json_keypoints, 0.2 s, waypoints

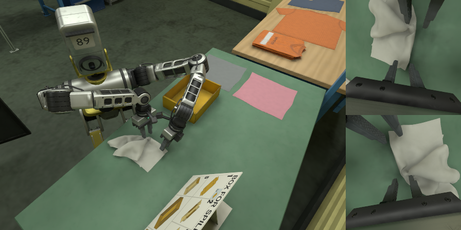R 322 144 850, 21 -4 -98, 43 -89 12, 30. L 420 197 850, 2 -41 -91, -47 80 -37, 30. Base. Camera 868 27 1622, -59 27 -76, 40 92 2
{"right": {"points": [296.8, 148.1, 967.0, 310.9, 166.1, 846.6, 332.4, 121.5, 852.8]}, "left": {"points": [417.1, 245.9, 959.6, 408.2, 216.6, 840.9, 431.8, 176.5, 859.6]}, "base": [0.0, 0.0, 0.000]}

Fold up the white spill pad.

{"right": {"points": [294.2, 153.1, 988.3, 305.8, 176.8, 867.7, 330.7, 124.9, 873.8]}, "left": {"points": [416.8, 246.7, 982.9, 403.0, 226.2, 862.0, 430.5, 178.5, 880.9]}, "base": [-0.1, 0.0, 0.000]}
